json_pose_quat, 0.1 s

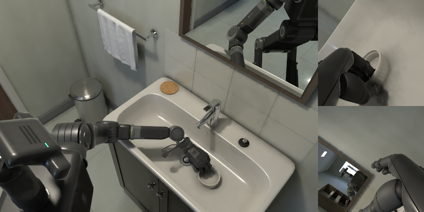R 422 -52 1248, 8 98 16, 99 -10 12, 96, tips 15 -12 123, 21 106 124, 4 106 125, -13 107 122, -28 104 102. L 481 347 723, 34 -12 -93, -62 72 -32, 1, tips 16 -35 124, 25 -50 125, 4 -52 123, -13 -58 121, -27 -50 109. Camera 299 -242 1876, -1 65 -76, 100 0 -1
{"right": {"position": [0.422, -0.052, 1.248], "rotation": [0.480, -0.448, -0.470, -0.589], "gripper": 0.096, "thumb": [0.015, -0.012, 0.123], "index": [0.021, 0.106, 0.124], "middle": [0.004, 0.106, 0.125], "ring": [-0.013, 0.107, 0.122], "little": [-0.028, 0.104, 0.102]}, "left": {"position": [0.481, 0.347, 0.723], "rotation": [0.138, -0.357, 0.916, -0.121], "gripper": 0.001, "thumb": [0.016, -0.035, 0.124], "index": [0.025, -0.050, 0.125], "middle": [0.004, -0.052, 0.123], "ring": [-0.013, -0.058, 0.121], "little": [-0.027, -0.050, 0.109]}}

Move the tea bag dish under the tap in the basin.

{"left": {"position": [0.480, 0.348, 0.725], "gripper": 0.000, "thumb": [0.017, -0.055, 0.116], "index": [0.020, -0.038, 0.120], "middle": [0.004, -0.048, 0.122], "ring": [-0.013, -0.055, 0.120], "little": [-0.028, -0.049, 0.109]}}
